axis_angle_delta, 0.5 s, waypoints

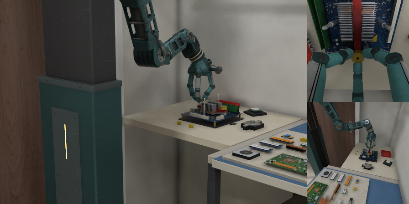R 529 52 77, 0 0 -100, -83 55 0, 19, tips 0 -18 152, 16 9 152, -15 9 151. Base. Camera -990 -1037 496, 73 64 -23, 66 -75 -1

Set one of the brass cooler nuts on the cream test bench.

position: -8.8 3.0 -1.4; rotation: 0.05 0.98 0.19 0.1; gripper: 0.4; thumb: 0.0 1.0 -0.4; index: -1.2 -0.8 -0.6; middle: 1.1 -0.7 -0.6
